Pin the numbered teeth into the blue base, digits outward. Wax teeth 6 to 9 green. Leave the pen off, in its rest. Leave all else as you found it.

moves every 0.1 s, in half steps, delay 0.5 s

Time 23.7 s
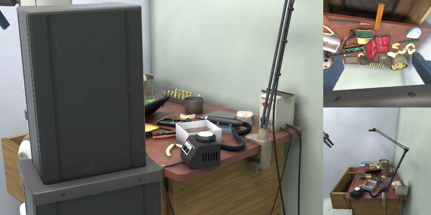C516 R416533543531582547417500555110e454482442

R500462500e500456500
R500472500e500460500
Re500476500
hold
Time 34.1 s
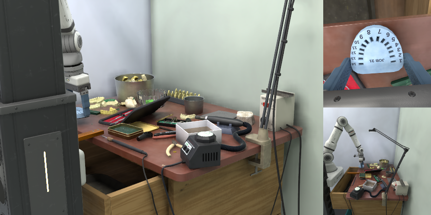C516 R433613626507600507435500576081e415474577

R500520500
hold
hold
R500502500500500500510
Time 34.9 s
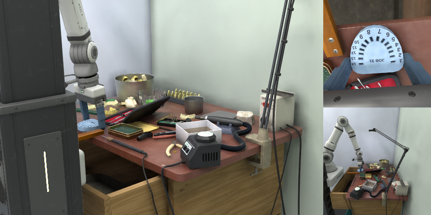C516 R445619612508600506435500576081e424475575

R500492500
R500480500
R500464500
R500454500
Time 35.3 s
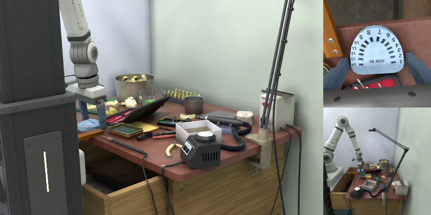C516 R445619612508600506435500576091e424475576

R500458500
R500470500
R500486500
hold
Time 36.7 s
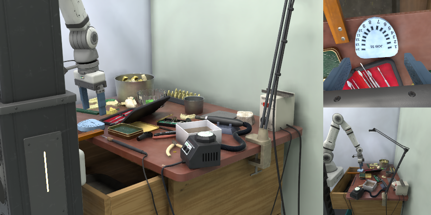C516 R447607613508600506435500576081e419470566

R608498598536570491500
R606498596540568497500
R606498596540566503500
R608498596540566509500
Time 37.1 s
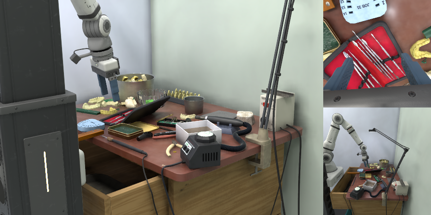C516 R463599628516598515458492591076e422472568

R606498596538564513500
R604500594530564519500
R602502590522562526500
R591508582507558534500
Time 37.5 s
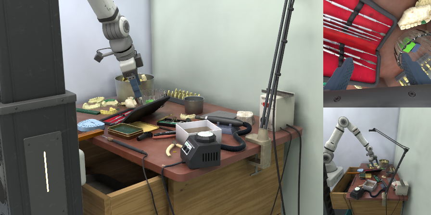C516 R482599645527592528498472596076e429477575

R575516567491548540500
R543520541473530542500
R516518516459512541500
R502512500463500533500
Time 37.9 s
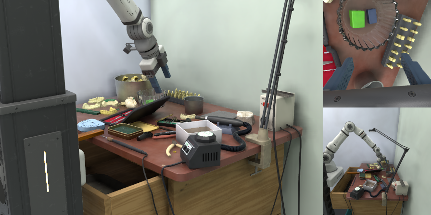C516 R506598667531589534548454575076e443491588

R500508498472498522500
R500502498486500512500
hold
hold
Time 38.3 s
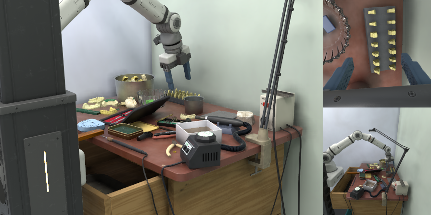C516 R516601676514598517573479564076e453506597

hold
R498504502500500498465
R496506504500502500500
R494508506500502500500
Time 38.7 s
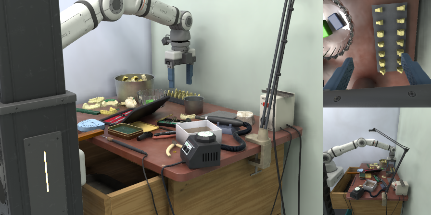C516 R516603675499600500575500566076e459525605

R494510508
R494514508
R496516506
R498518502
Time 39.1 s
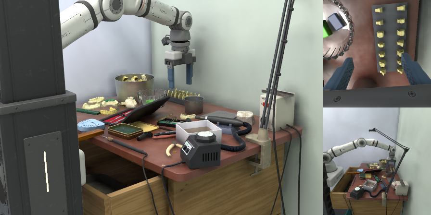C516 R516603676500600500575500566070e459525605

R500522500
R500528500
R500532500
R500528500
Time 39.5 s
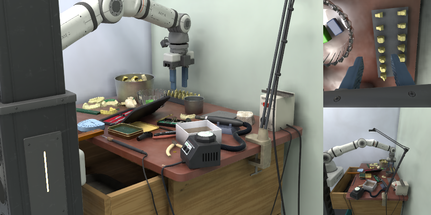C516 R515606677500600500576500565041e459526606

R500520500500500500492
R496510498
R494504494500500500484
R492500492
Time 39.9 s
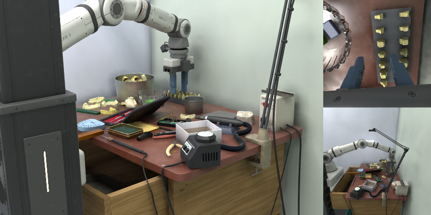C516 R515611677500600500576500565041e459528607

R492500494500500500489
R492500494
R492500494
hold
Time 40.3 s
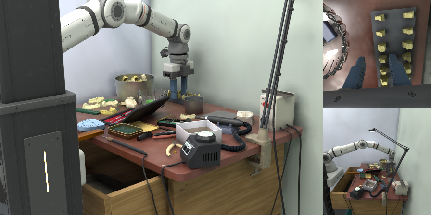C516 R514614677500600500576500565028e459529607

R500498498500500500505
R502496502
R504490504500500500507
R504474504
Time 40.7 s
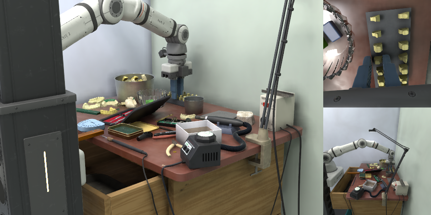C516 R513615676500600500576500565018e459527606

R504460502500500500536
R514462504
R524476508500500500540
R526492506500500500534
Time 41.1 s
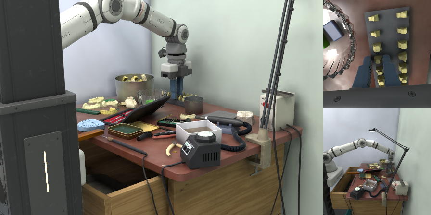C516 R513614675500600500576500565021e458526606

R520496500
hold
R506500498
hold
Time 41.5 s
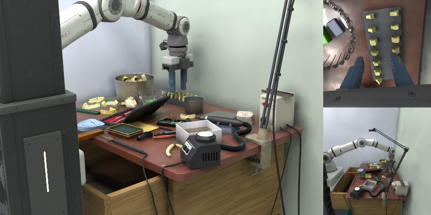C516 R515607677500600500576500565051e459527606

hold
R500514502500498500500
R500528502500496500500
R500542502500496500500
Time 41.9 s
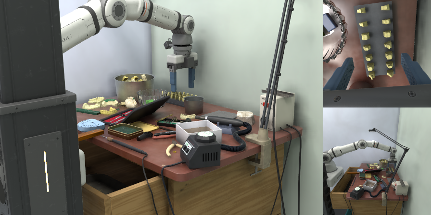C516 R518607676500600500576500565076e461530606

R500542500
R500538500500498500500
R500530500
R500518500
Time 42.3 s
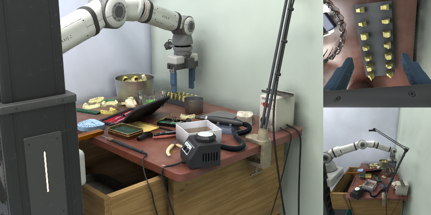C516 R518609677500600500575500566076e461531606

hold
hold
R500500500500500500474
R500500500
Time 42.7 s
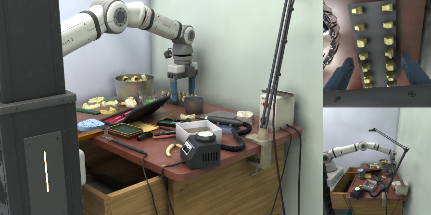C516 R518616677500600500574500568076e462534607

hold
hold
hold
hold
hold
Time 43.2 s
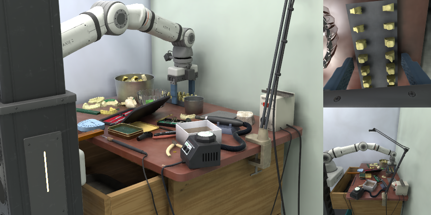C516 R518618677500600500574500568076e462535607

hold
R500484500
R500466500
R500442500
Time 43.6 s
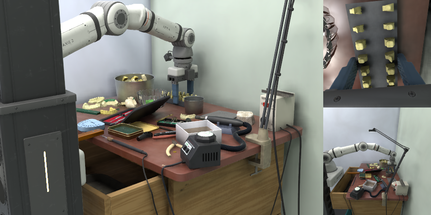C516 R518618677500600500574500568062e462535607

R500432500
R500438500
R500454500
R500476500
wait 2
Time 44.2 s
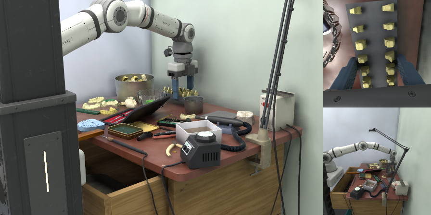C516 R518612677500600500574500568062e461533607

hold
R500496502506500494500
R500494504514500484500
R498488508524500472500
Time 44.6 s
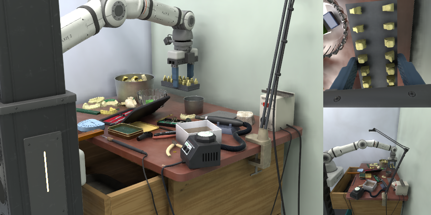C516 R518602677500600500574500568062e461529606

R498486510531500461500
R498482508537500457500
R492480500535498457500
R466478473521488470500
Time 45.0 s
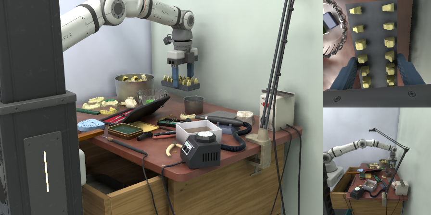C516 R519602677503600502574497568062e460528605

R437478443504478482500
R425478421492474488500
R420482413488474490500
R418488413488474490500
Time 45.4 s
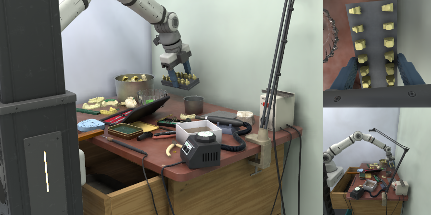C516 R518600679528593524568463563062e452508599

R419488417486472492500
R425492435486464492500
R435496455484458494500
R449500471484452494500
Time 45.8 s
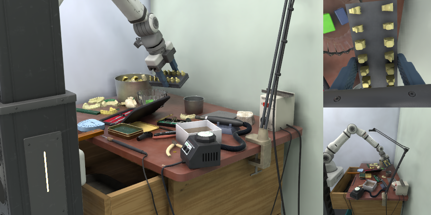C516 R506596667537587532552452571062e442492589

R460502481482446494500
R464504487482444496500
R464502491482444496500
R462502491482442496500
